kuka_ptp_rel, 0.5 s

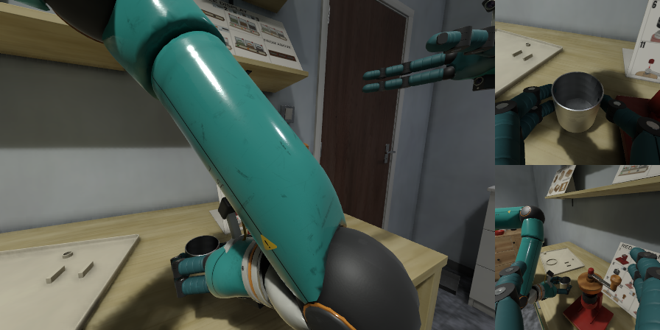R joints 48 45 9 91 121 -82 42, 488 -193 386, 11 99 -7, 99 -10 6, 126, tips 0 -75 146, 12 74 147, -12 74 147. L joints 112 10 -121 100 -110 101 74, 453 106 78, 62 66 -42, 73 -68 -1, 52, tips 0 35 145, 12 -35 147, -12 -34 147. Torso joints 479. Base. Camera 200 8 273, 99 9 -14, 9 -100 0

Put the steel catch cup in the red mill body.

R: PTP_REL {A1 0.06, A2 0.04, A3 0.02, A4 0.04, A5 0.01, A6 0.02, A7 0.04}
L: PTP_REL {A1 1.32, A2 -13.29, A3 4.40, A4 -15.87, A5 -1.74, A6 -1.36, A7 -11.77}
L: GRIP(37.5)
